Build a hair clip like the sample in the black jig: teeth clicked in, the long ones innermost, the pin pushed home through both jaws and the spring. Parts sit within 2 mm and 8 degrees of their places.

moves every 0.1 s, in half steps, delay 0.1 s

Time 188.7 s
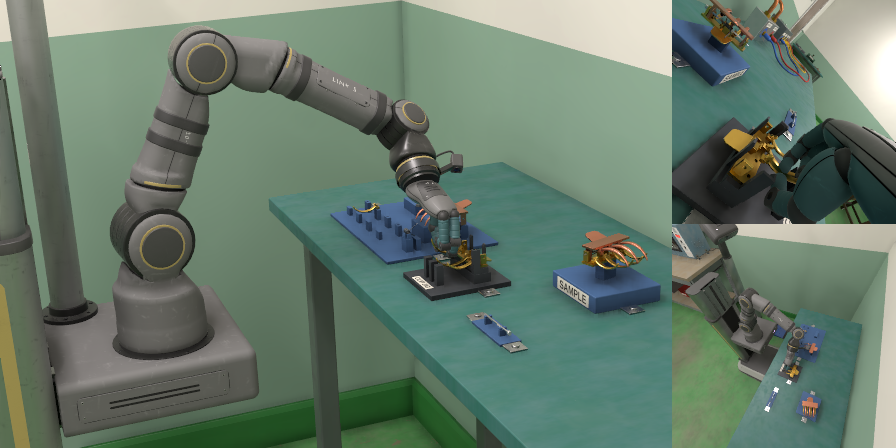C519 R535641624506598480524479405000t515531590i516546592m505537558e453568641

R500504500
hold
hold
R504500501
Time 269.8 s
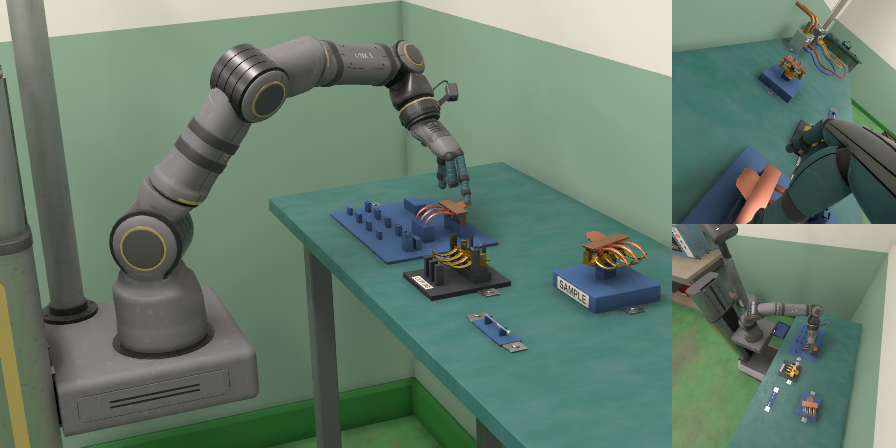C519 R542630670515599505531500405056t512492604i512586605m506537563e470577636

R500504500
hold
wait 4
R501498496
hold
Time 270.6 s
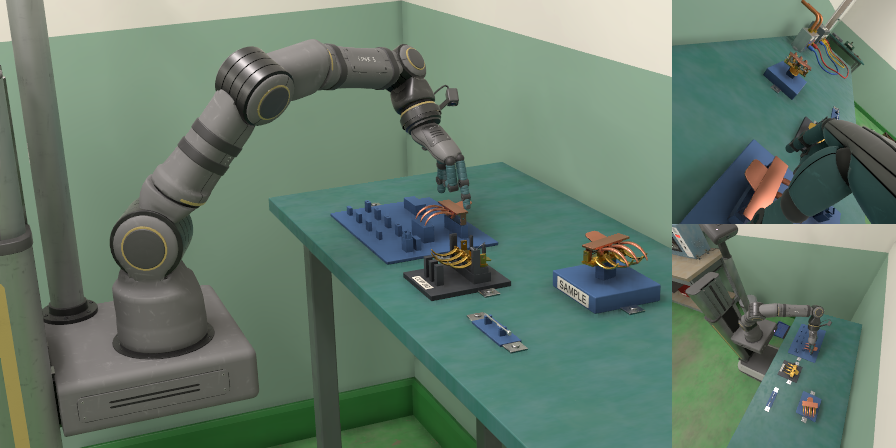C519 R542632671513599505533500405056t512492604i512586605m506537563e470578637

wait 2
R500500500
hold
R500502500
R500506500
R500514500
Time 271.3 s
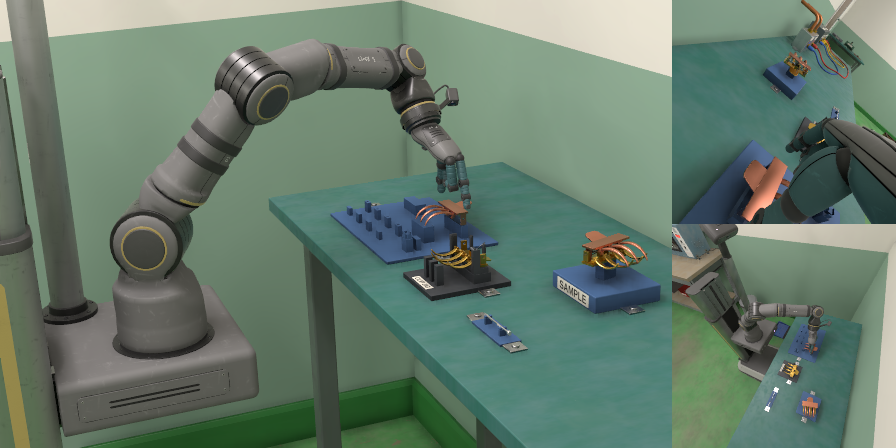C519 R542632671513599505533500405056t512492604i512586605m506537563e470578637

R502516500498500500500
R502518500
R502512500
R500508500
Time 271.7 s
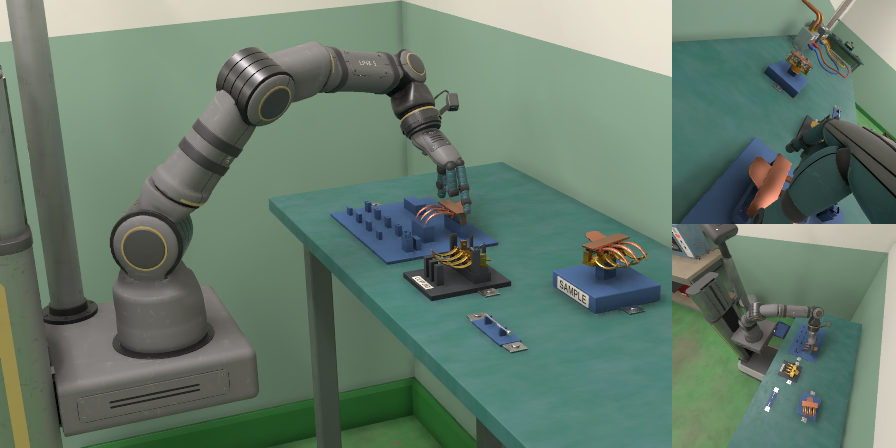C519 R542634671513599504532500405056t512492604i512586605m506537563e471578637

R500504500
R500504498
hold
hold
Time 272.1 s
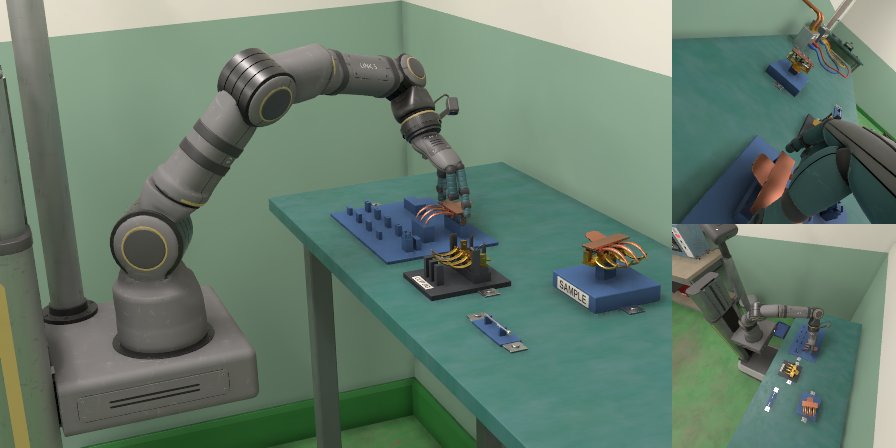C519 R542636671513599504533499405056t512492604i512586605m506537563e471578637

hold
Rt500504500i500496500
Rt500506500i500494500
Ri500494500
Rt500505500i500494500
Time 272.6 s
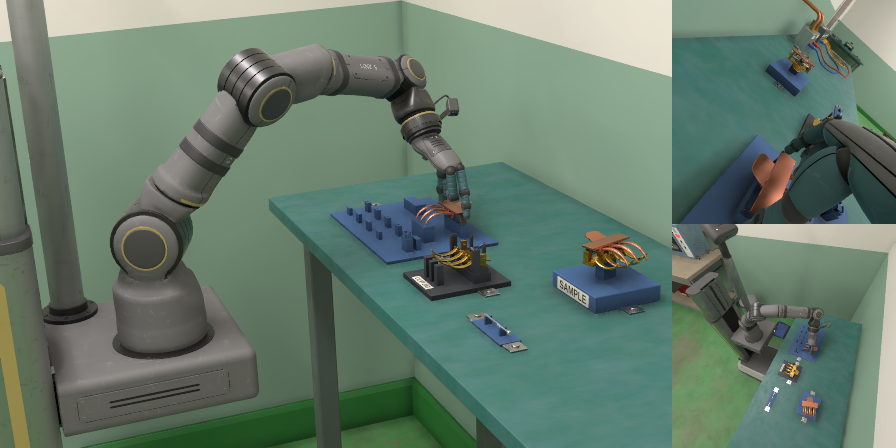C519 R542636671513599504532499405050t513496605i512582605m506537563e471578637

Ri500498500
Rt501509501i501490501m500500499
Rt501518501i501482501m500500497
Rt501524500i502476500
R500496500i501477499m500500497
R500484500t500524499i501476498m500500497
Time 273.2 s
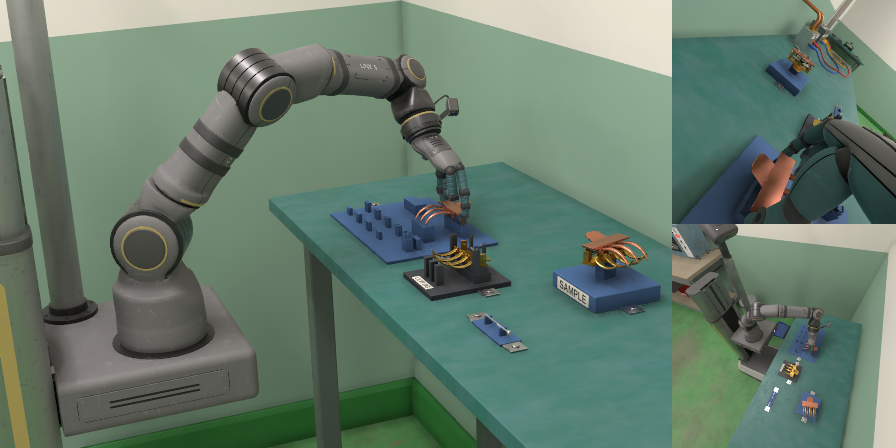C519 R542636671513599504533499405044t513500605i513577605m506537560e471578637

R500468500t501524499
R500450498497500504500m500500497
R502438488495500505500
R505444454493500507500e490492486
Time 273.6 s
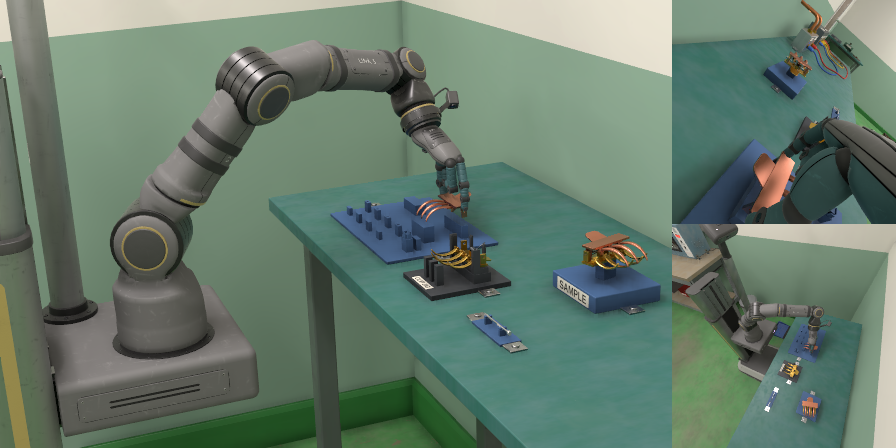C519 R542632671513599504533499405044t513500605i512577605m506537557e470578637

R508458416493500507500i502477499m500500498
R508476381492500509500
R509488367492500509500
R510496361490502508500m500501498
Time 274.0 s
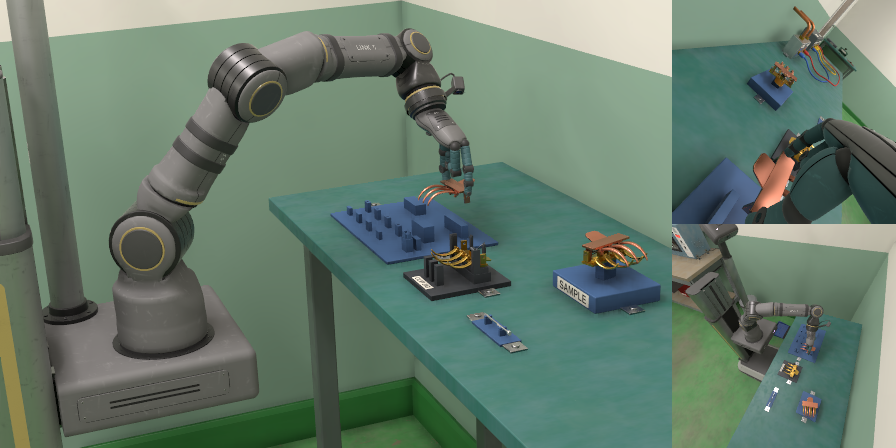C519 R543624658508600499533497406044t513500605i512577605m506537554e466574632

R510498361490502508500
R508500369490502508500e474488465
R508502383492500509500e482492468
R506516414492500509500e495500475
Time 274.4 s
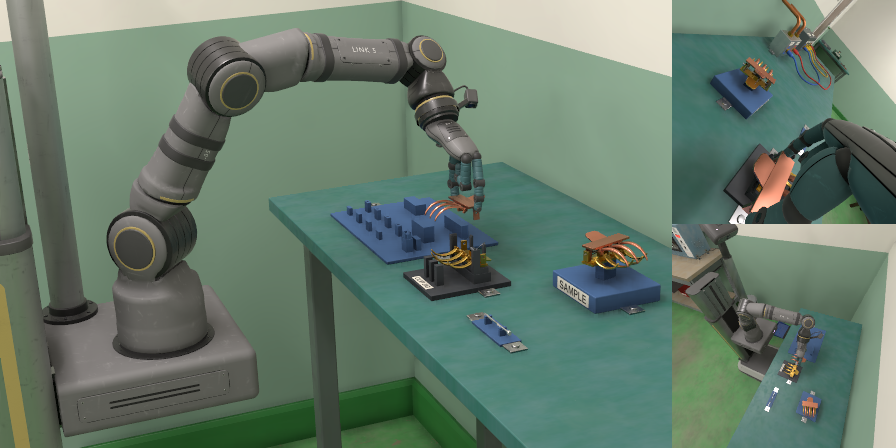C519 R543624635503600494532494406044t513500605i512577605m506538553e461572626

R504524444493500507500
R503524472
hold
hold
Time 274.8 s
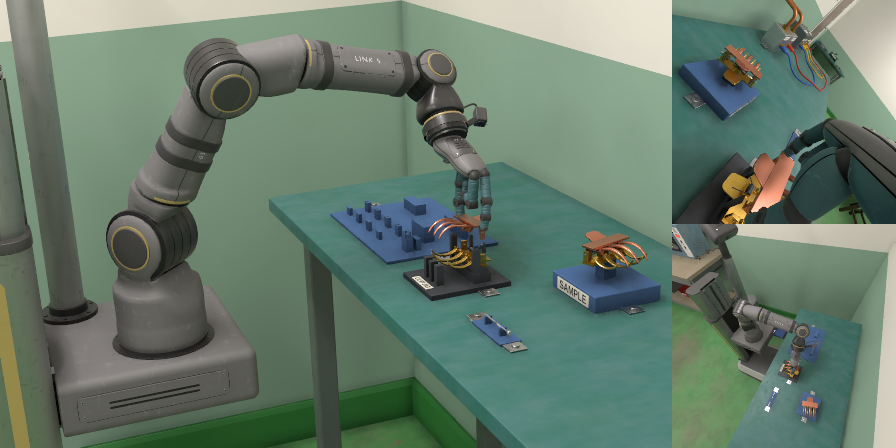C519 R544627626500600491533492406044t513500605i512577605m506538553e461572624

R500500500498500500500
hold
hold
hold
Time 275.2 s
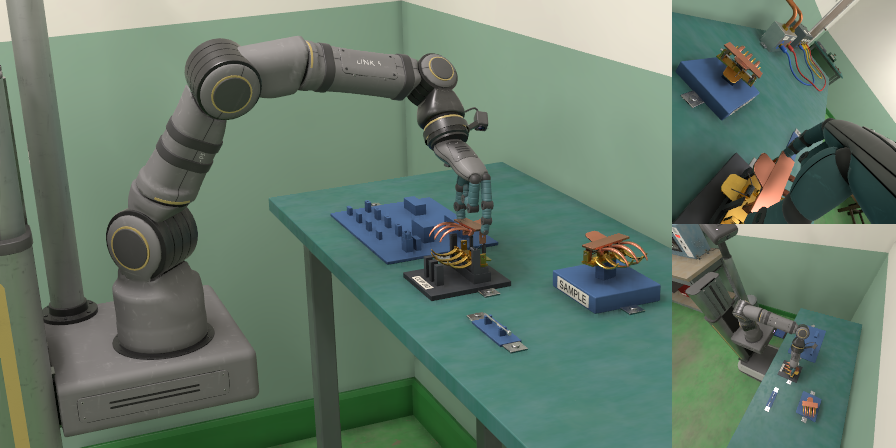C519 R544627625500600490533491406044t513500605i512577605m506538553e461572624

hold
R500512500500500498500
R500522500501500494500
R499522504
R499514506503500496500
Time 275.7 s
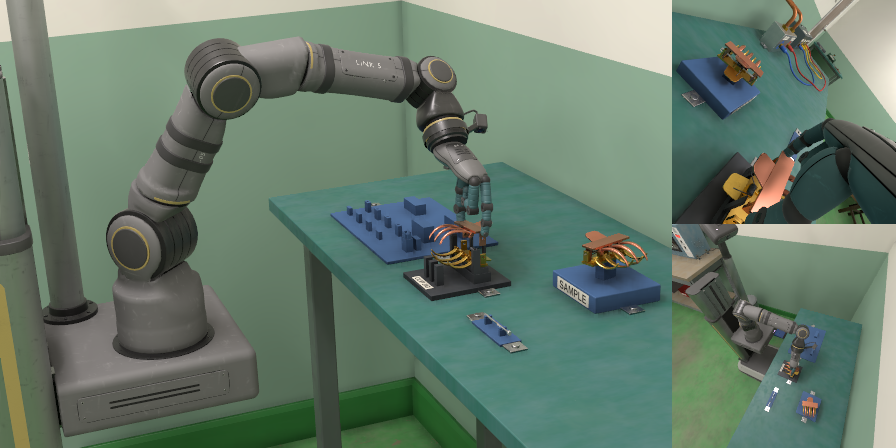C519 R544629626501600490532490406044t513500605i512577605m506538553e461572624

R500508502510500502500
R503508496517500505500
R501510492521500506500
R501512494522500504500
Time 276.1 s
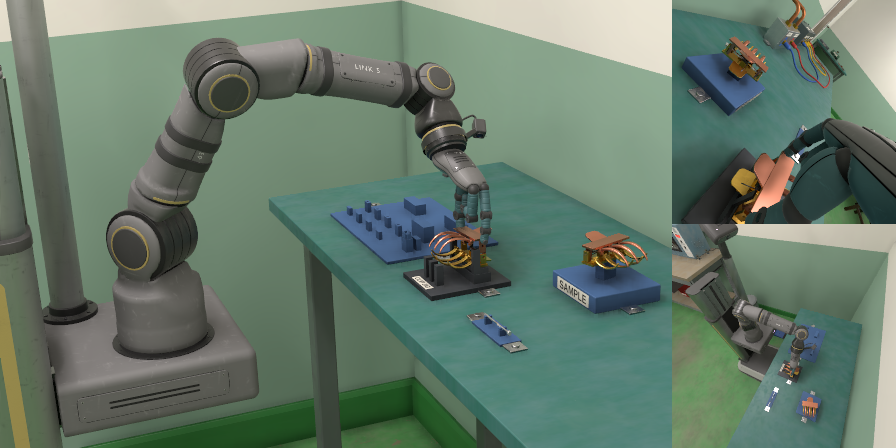C519 R544632626501600496532496405044t513500605i512577605m506538553e460572623

R497510493
R497506493
R497504495498500500500
R500504500491500496500
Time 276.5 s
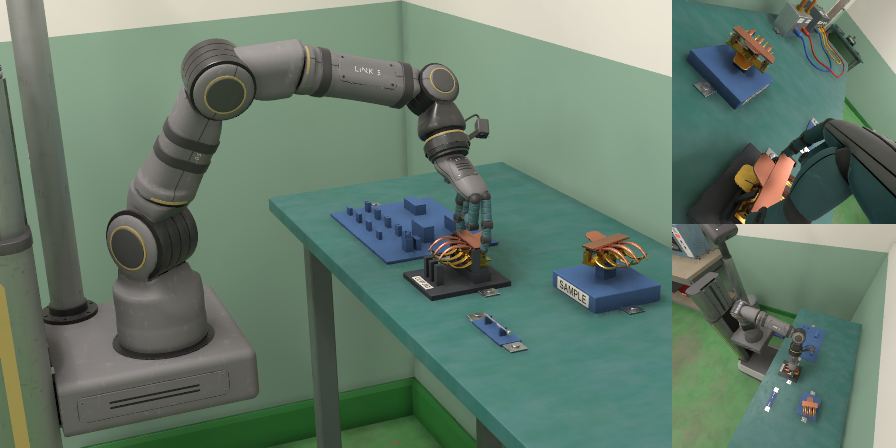C519 R544633625500600504532504405044t513500605i512577605m506538553e460572622

R500506502491500494500
R500506502
hold
R500502500500500498500
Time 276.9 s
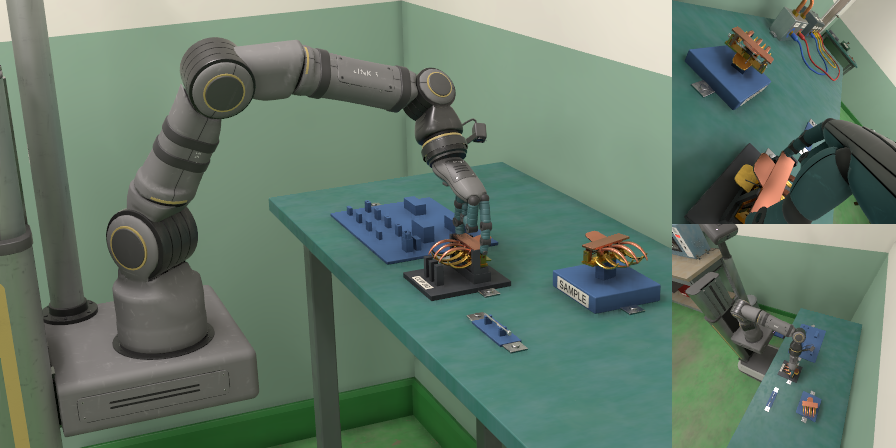C519 R543634625502600500532499405044t513500605i512577605m506538553e459571623

hold
hold
hold
hold
